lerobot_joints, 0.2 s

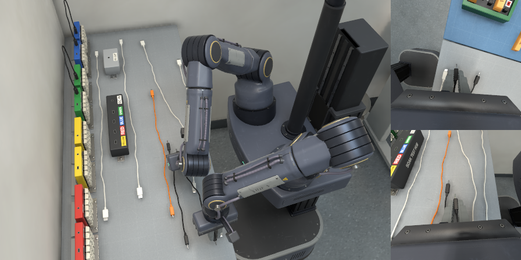R joints -38 61 10 87 -47 91 -17, 393 -13 25, 3 -68 -73, -100 -2 -2, 10. L joints 29 14 25 115 -37 56 -69, 385 301 62, 1 6 -100, 100 6 1, 10. Torso joints 440. Base. Camera 581 710 1123, -20 -58 -79, -95 32 0
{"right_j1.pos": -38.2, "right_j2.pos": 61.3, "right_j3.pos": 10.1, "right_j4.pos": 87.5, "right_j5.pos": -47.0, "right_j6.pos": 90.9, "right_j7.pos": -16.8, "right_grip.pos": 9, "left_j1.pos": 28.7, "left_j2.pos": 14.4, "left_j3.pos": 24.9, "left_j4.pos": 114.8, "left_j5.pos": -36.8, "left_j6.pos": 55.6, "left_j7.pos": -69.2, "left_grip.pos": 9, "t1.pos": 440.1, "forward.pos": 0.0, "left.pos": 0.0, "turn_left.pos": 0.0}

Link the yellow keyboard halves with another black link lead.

{"right_j1.pos": -36.1, "right_j2.pos": 53.7, "right_j3.pos": 12.4, "right_j4.pos": 88.4, "right_j5.pos": -45.1, "right_j6.pos": 89.3, "right_j7.pos": -14.3, "right_grip.pos": 0, "left_j1.pos": 29.0, "left_j2.pos": 10.9, "left_j3.pos": 26.7, "left_j4.pos": 111.3, "left_j5.pos": -28.6, "left_j6.pos": 58.8, "left_j7.pos": -70.6, "left_grip.pos": 0, "t1.pos": 439.7, "forward.pos": -0.1, "left.pos": -0.2, "turn_left.pos": 0.0}
